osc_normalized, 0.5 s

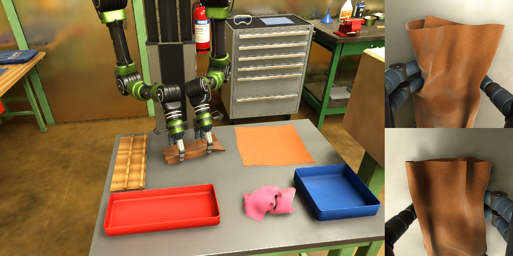R 455 55 869, -1 0 -100, -93 -37 1, 70, tips 0 -43 145, 12 42 146, -12 46 146. L 409 161 869, 0 0 -100, 93 38 0, 69, tips 0 44 145, 12 -44 147, -12 -40 147. Base. Camera 1353 162 1560, -84 -4 -54, -3 100 -4

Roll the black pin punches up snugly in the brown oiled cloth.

[0.003, 0.001, 0.028, 0.003, 0.011, 0.002, 0.20, 0.000, -0.030, 0.005, 0.000, 0.012, 0.006, 0.000, 0.016, 0.005, 0.000, -0.001, 0.023, 0.001, 0.012, 0.002, 0.20, 0.000, 0.029, 0.005, 0.000, -0.011, 0.004, 0.000, -0.009, 0.005, 0.000, 0.000, 0.000]
